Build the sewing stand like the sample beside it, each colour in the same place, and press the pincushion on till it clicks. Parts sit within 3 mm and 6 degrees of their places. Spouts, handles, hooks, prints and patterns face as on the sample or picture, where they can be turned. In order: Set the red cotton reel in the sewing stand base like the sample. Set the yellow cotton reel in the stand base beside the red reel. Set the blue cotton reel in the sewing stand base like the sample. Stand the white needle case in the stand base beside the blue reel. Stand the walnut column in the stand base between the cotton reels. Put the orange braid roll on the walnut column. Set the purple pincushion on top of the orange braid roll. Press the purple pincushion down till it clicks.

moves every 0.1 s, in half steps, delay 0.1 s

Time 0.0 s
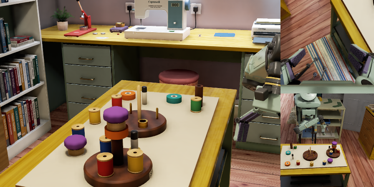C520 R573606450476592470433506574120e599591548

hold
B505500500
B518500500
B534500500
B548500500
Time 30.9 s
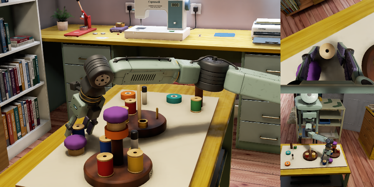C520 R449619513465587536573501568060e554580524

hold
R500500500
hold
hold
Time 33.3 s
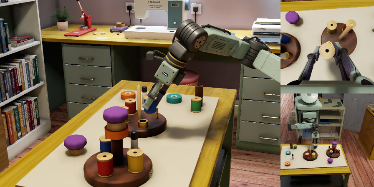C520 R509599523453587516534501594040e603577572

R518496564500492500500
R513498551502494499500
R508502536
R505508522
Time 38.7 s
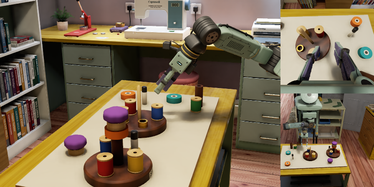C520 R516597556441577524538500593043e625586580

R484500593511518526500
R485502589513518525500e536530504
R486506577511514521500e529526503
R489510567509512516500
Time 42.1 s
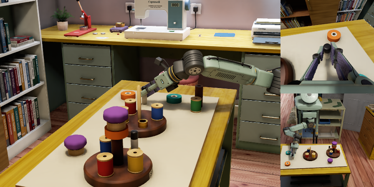C520 R503615590430557543553500585019e631606580

R525456483500498500500
R541446472500494500500
R554438458500490500500
R560436447499488498500
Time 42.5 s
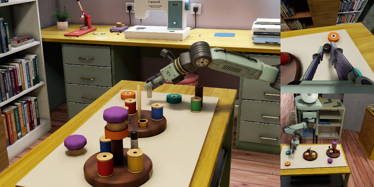C520 R511604584428557540549500587019e637602580

R557440433499486498500
R550446423500484500500e530468499
R539456410500484500500e520468500
R526466401500482500500
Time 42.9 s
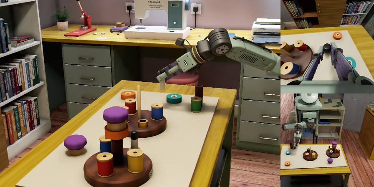C520 R521593569425557533540500592019e644596580

R510480394500482500500
R497492389499482498500
R480500389499482498500
R465506395500482500500
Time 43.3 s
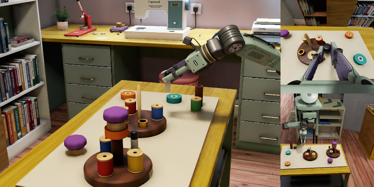C520 R521590547422557524529500596019e637591580

R448512407500484500500
R436516418500486500500e420486494
R434520434498488501500e424490488
R437522448498490501500
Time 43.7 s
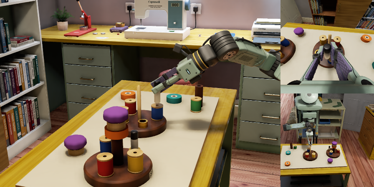C520 R509594529420558515519500598019e620588579

R449526465
R460528477501496502500
R478526488
R491522495500498500500
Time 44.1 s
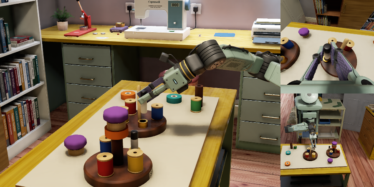C520 R501599523419557513515500599019e612590577

R500516500
R500512500
R500508500
hold
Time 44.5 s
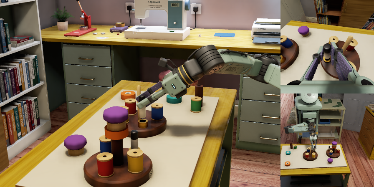C520 R500602523419557512515500599019e612592577

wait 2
R501502502
R501508502
R501512502
R500512500
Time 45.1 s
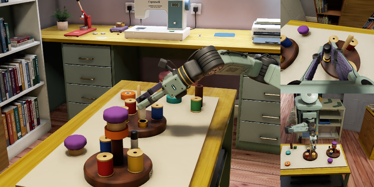C520 R501603523419557512515500599019e612593577

R500510500
R500512500
R500512500
R500512500
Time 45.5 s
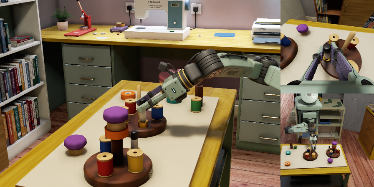C520 R501606524419557512515500599019e612594577

R500512500
R500512500
R500512500
R500510500
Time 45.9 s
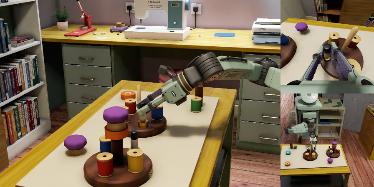C520 R501608524419557512515500599019e613596577

R500510500
R500508500
R500506500
R500504500
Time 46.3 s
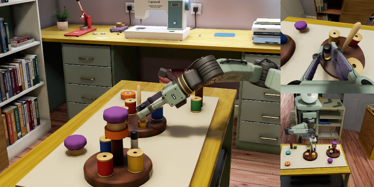C520 R501610524419557512515500599019e613597578

hold
hold
R500500500500500500500
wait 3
R500500500500500500516
hold
hold
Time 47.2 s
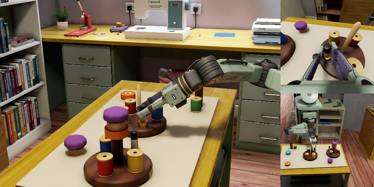C520 R501610524419557512515500599021e613597578

hold
hold
hold
R506496500
